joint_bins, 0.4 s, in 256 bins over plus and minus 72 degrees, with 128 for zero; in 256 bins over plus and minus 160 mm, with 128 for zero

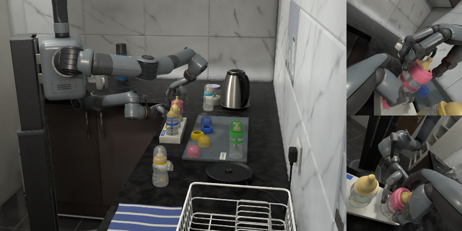R joints 79 21 -66 58 115 -95 -96, 558 32 120, 0 0 -100, -85 53 0, 65, tips 17 6 123, 27 88 125, 6 88 124, -13 40 66. L joints 2 14 -42 112 122 67 -31, 554 34 65, 90 -36 -26, -37 -93 0, 48, tips 17 -14 124, 26 -79 125, 6 -79 125, -14 -43 56. Torso joints 721. Base. Camera 138 -1927 727, 19 93 -32, 98 -20 -1

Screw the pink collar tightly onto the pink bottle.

128 128 128 128 128 128 128 149 128 133 128 128 125 128 128 123 128 128 128 128 128 128 128 128 128 128 128 87 128 128 128 128 128 128 128 128 128 128 128 128 128 128 128 128
